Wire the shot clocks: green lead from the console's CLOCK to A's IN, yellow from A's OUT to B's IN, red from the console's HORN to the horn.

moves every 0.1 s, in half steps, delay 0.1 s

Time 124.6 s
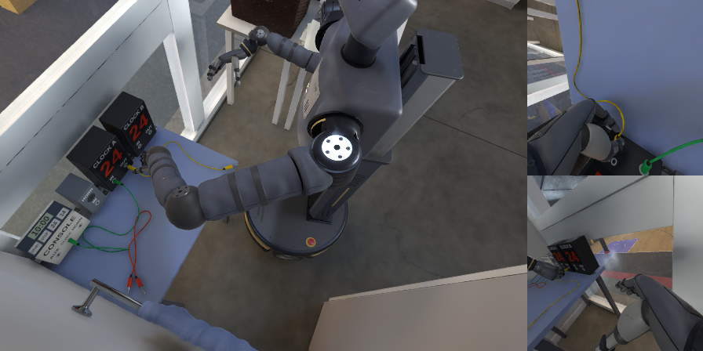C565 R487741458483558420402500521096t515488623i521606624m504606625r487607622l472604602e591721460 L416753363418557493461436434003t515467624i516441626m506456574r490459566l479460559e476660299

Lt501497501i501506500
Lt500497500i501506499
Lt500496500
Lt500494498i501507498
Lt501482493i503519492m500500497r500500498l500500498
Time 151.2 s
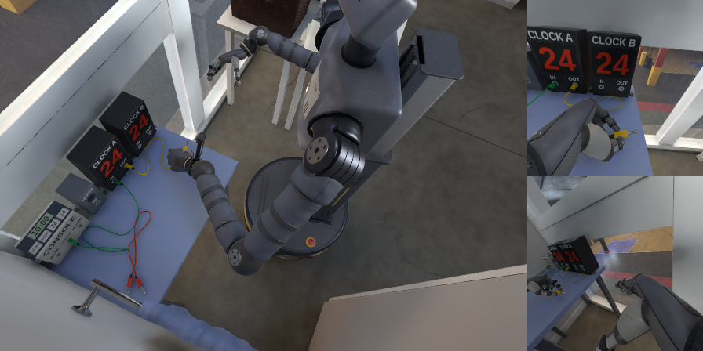C565 R487741458483558420402500521096t515488623i521606624m504606625r487607622l472604602e591722460 L453754384506577564600500490002t516465623i516441625m507456564r490457556l478459551e510701280

Lt501496499i501505498l500501501
L496498500500494500500
L490496499500488500500t500495499
L483494496500478500500i500504499
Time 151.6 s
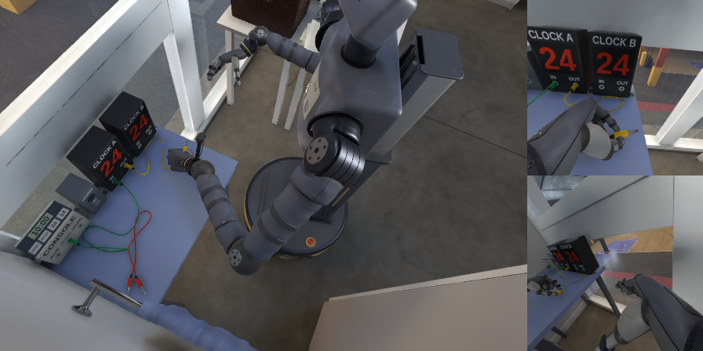C565 R487741458483558420402500521096t515488623i521606624m504606625r487607622l472604602e591722460 L452753384504577564600500493002t516465624i516442625m507456565r490458558l478459553e511702281

L477492493500470500500e519524519
L474492493500464500500e519528526
L474494493500462500500e519532531
L475496494500462500500t501495498i501506498e518534536
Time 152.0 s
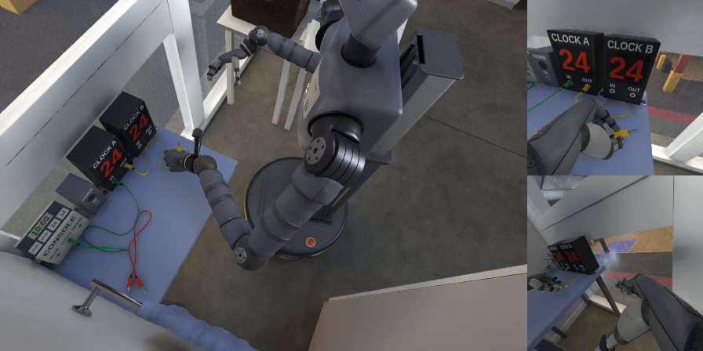C565 R487741458483558420402500521096t515488623i521606624m504606625r487607622l472604602e591721460 L447752383492577564599500513001t516464624i516441625m507456565r490458558l478460553e514706284

R500500500 L474498495500462500500t501496499i501506499e515530543
L474500495498462501500e512528546
L474498495498462501500i501505499e507526550
L475500494500460500500e506524551
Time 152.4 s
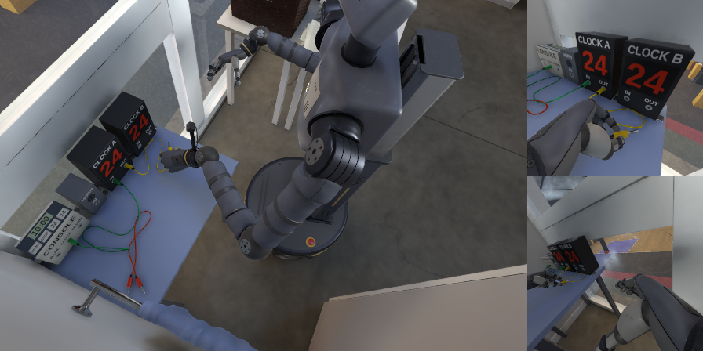C565 R487741458483558420402500521096t515488623i521606624m504606625r487607622l472604602e591721460 L441751381474577559592500540001t516465624i516442625m507456565r490458558l478459553e517713293

L474500495500460500500t501494498i501505498
L474500495500462500500t501493498i501506498
L476500499500462500500
L477502500498462501500t500494499
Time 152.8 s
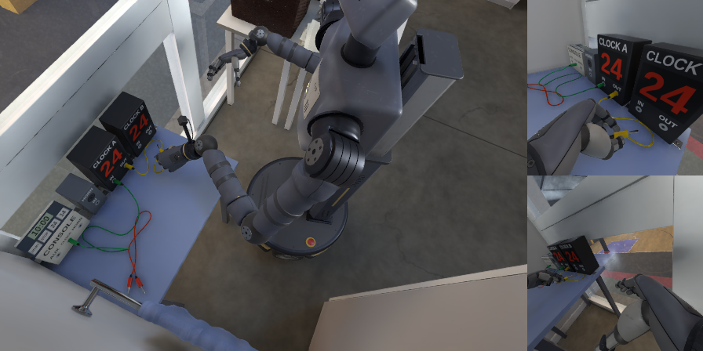C565 R487741458483558420402500521096t515488623i521606624m504606625r487607622l472604602e591721460 L434752379457577548574499568001t516464624i516442625m507455566r490458558l478460553e518718308

L480502505498462501500
L481502507500464500500t501494498e486500565
L485504510500466500500t501494498e486496561
L491504508500474500500
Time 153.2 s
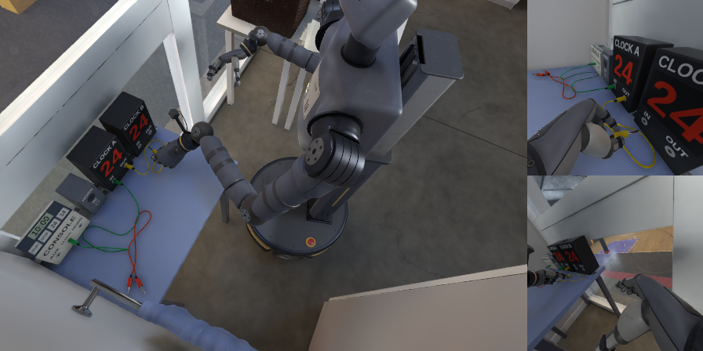C565 R487741458483558420402500521096t515488623i521606624m504606625r487607622l472604602e591721460 L429752380446577535555500584001t516464625i516442625m507455566r490458558l478459553e516719319

L494500506500484500500
L498500501498492501500
L500500500
hold
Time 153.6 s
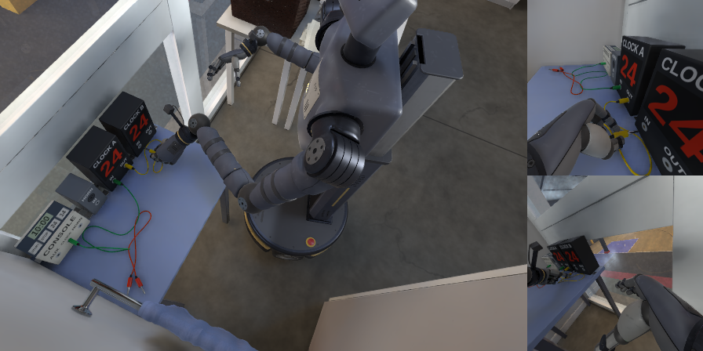C565 R487741458483558420402500521096t515488623i521606624m504606625r487607622l472604602e591721460 L428753381442577527542500591001t516464624i516442625m507455566r490458558l478460553e515718327

hold
L493498504503498501500
L487496506504494502500
L479496508501494502500
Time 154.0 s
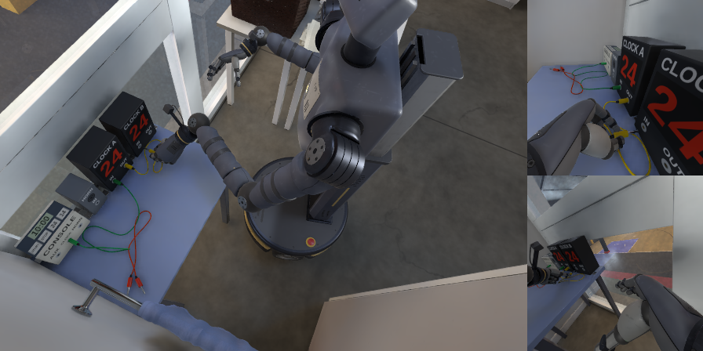C565 R487741458483558420402500521096t515488623i521606624m504606625r487607622l472604602e591721460 L427752381441576527541499591001t516464624i516442625m507455566r490458558l478460553e515718327

L476496510501496502500
L480498510
L487500506
hold
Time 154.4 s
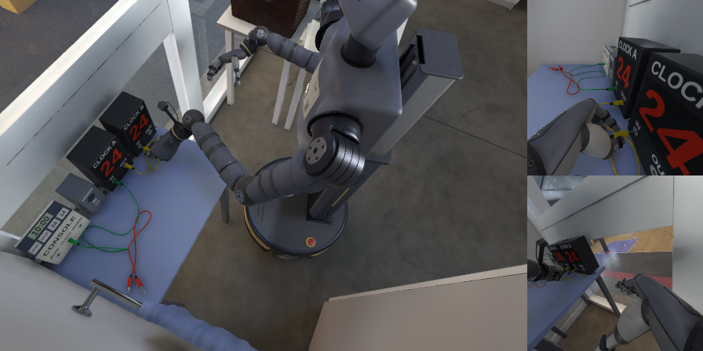C565 R487741458483558420402500521096t515488623i521606624m504606625r487607622l472604602e591721460 L422752383440575526539499592001t516464624i516442625m507455566r490458558l478459553e512716332

hold
hold
hold
L498500504t503490497i501509497
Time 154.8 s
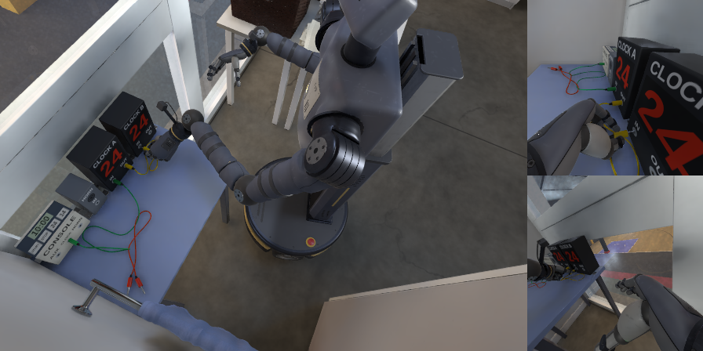C565 R487741458483558420402500521096t515488623i521606624m504606625r487607622l472604602e591721460 L422752383440575526539499592001t516464624i516442625m507455566r490458558l478459553e512716332

L494502506t503489496i501511496m500500499r500500499l500499499
L492502505t503487496i502512496m500500498
L492500505t503485495i502515495r500499498
Lt503483494i503517494l500500499
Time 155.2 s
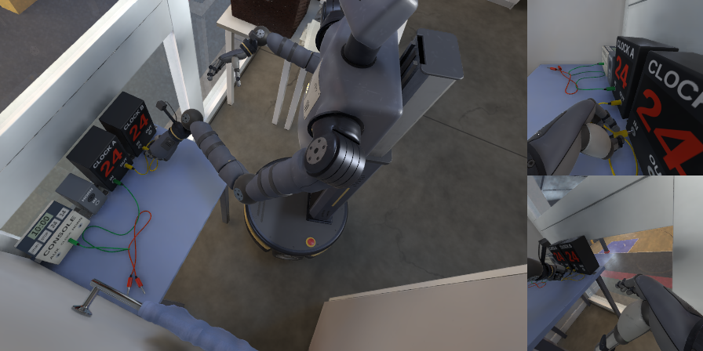C565 R487741458483558420402500521096t515488623i521606624m504606625r487607622l472604602e591721460 L421752384440575526539499592000t516463624i516442625m507455564r490458557l478459552e511716333

Lt503481493i503520492m500500499
Lt504479491i504522490
Lt504477490i505524489
hold
